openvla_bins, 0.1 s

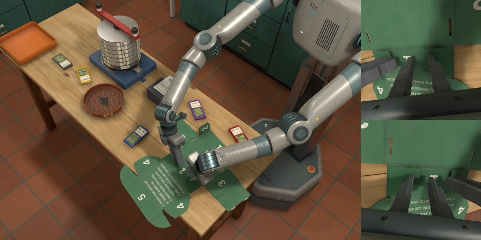R -11 179 1599, 19 79 59, 57 40 -72, 31. L 43 236 1558, -23 32 92, 54 83 -15, 30. Base. Camera 1420, 2 -59 -80

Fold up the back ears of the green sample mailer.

129 122 118 133 125 130 61 128 120 120 124 131 126 60 128 128 128
